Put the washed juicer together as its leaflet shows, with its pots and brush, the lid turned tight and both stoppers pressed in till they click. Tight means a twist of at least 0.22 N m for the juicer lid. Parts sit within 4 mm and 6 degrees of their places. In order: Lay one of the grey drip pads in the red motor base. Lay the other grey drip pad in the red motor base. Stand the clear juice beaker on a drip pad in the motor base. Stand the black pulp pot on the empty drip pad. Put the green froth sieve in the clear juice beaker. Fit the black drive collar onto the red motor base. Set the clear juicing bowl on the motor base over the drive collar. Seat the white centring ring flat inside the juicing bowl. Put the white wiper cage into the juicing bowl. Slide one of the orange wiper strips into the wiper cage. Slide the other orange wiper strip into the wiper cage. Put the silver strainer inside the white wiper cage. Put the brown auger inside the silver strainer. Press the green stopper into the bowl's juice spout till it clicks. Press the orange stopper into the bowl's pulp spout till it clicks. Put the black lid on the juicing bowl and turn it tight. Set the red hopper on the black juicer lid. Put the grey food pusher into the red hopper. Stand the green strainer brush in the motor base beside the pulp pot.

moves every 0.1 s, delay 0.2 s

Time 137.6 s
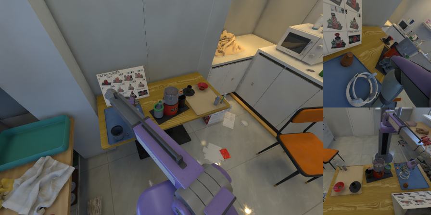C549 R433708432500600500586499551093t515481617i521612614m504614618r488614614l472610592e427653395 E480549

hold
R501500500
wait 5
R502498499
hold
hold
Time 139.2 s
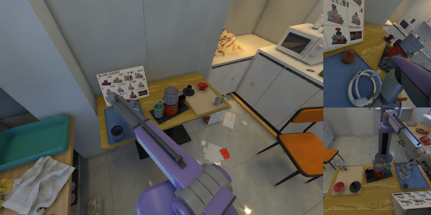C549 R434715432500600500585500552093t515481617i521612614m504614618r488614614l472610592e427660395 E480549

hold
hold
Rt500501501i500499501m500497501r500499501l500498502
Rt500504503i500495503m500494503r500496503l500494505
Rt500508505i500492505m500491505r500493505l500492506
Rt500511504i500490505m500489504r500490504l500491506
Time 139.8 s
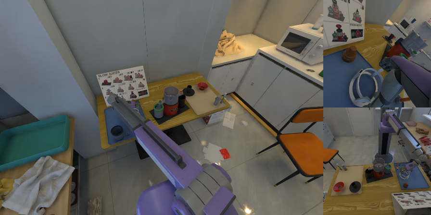C549 R434717432500600500585500552093t515482618i521611615m504612619r488613615l472608594e428661395 E480549

Ri500495502m500495502r500493503
Rt500506501i500495502m500501500r500494501
Rt500501499m500499500r500496500
Rt500511501i500492502m500494501
Rt500520502i500489503m500489502
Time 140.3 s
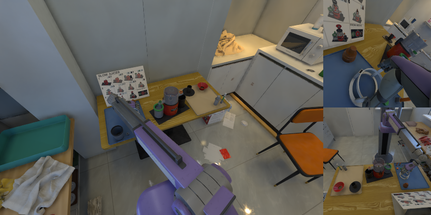C549 R434717432500600500585500552093t515492621i521601620m504607622r488602620l472599600e428661395 E480549

hold
Rt500525501i500485502m501478500r500498500l500498501
Rt499516501i500492501m501481501r500495500l501496502
Rt499510501i500498500m501483501r500492500l501493503
Rt498507501i500505500m501484502r500491500l500493503
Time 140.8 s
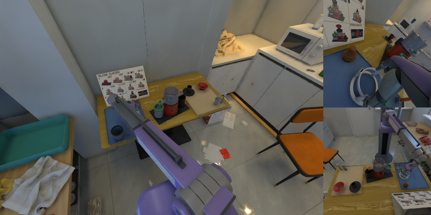C549 R434717432500600500585500552084t516496622i521583623m504607622r488598619l472597601e428661395 E480549

R502490500t498504500i500507499m501486501l500495502
R504474500t498504500i500506499
R511458502t498504500m501488501
R522450504t498503500i500502499
R530447506500499501500m500489501
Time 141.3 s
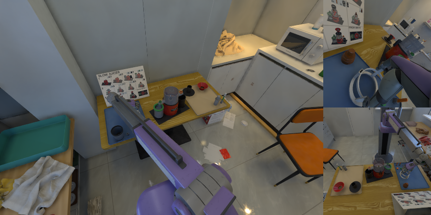C549 R435709432500600500585500552090t515493622i521591622m504605622r488589619l472590604e429654395 E480549

R535447506500498500500t499503500i500502499
R536449507500498500500
R536450507i500501500
R537450508500499500500m500490501
R538450508
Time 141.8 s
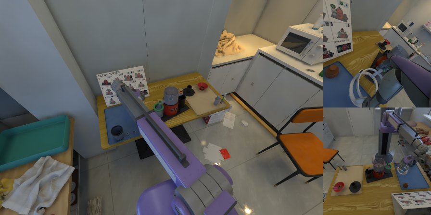C549 R451684436500600500584500554092t515492622i521593622m504604622r488589619l472590604e444632396 E480549

R540451508500498500500t499503500
R542454508
R544458509500498499500m501491501
R547462510500498499500
R551467511
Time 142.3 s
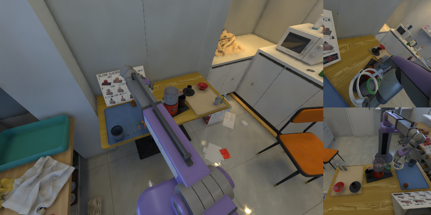C549 R470662440500600500583501556092t516491621i521593622m503604622r488589619l472590604e461613399 E480549

R556472511501498500500
R558481511501498500500
R560488512500497500500
R559495512
R557499512500498499500
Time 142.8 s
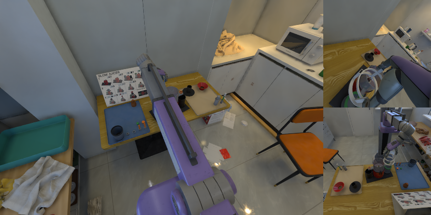C549 R496651445499600500580501560092t516491621i521593622m504604622r488589619l472590604e484603402 E480549

R544506509
R526513505501499499500
R510516501
R503513499
R501507499
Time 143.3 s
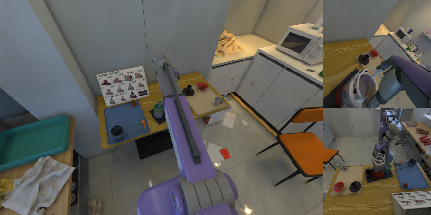C549 R514654449500600500579500561092t516491621i521593622m504604622r488589619l472590604e499607405 E480549

hold
hold
hold
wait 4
R500499499
hold
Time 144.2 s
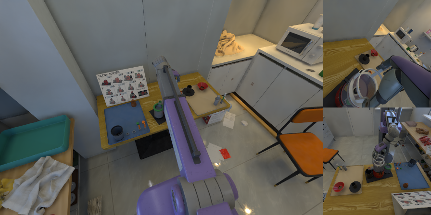C549 R514657449500600500579500561092t516491621i521593622m504604622r488589619l472590604e499609405 E480549

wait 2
R503498500498499505500
R506498501495498508500
R508499502494498509500
R506502503495499508500
R505503502497500505500
R503503502
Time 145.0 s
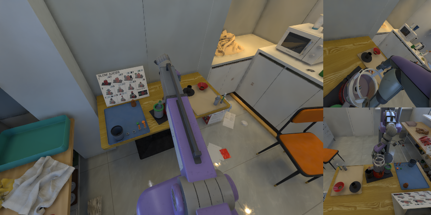C549 R515657450491599494577510563092t516491621i521593622m504604622r488589619l472590604e505607408 E480549

R504502502
R504501502500500499500
R502501499502500497500
R497502496505500494500
R494504494507500492500
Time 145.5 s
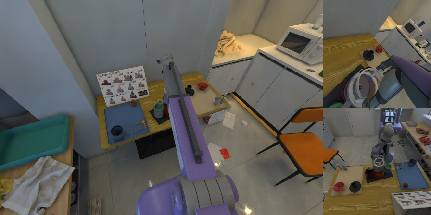C549 R517658451489599492577514562092t516491621i521593622m504604622r488589619l472590604e506608410 E480549

R493506493507500492500
R495512494504500495500
R496517496
R499521498
R500524499
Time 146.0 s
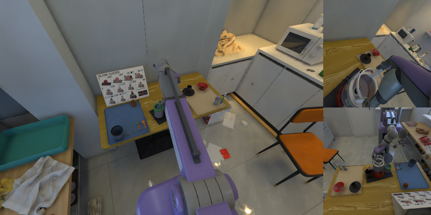C549 R514662449499600501578500563092t516491621i521593622m504604622r488589619l472590604e500614404 E480549

R501524499
R501523499
R501517499
R501512499
R501505499
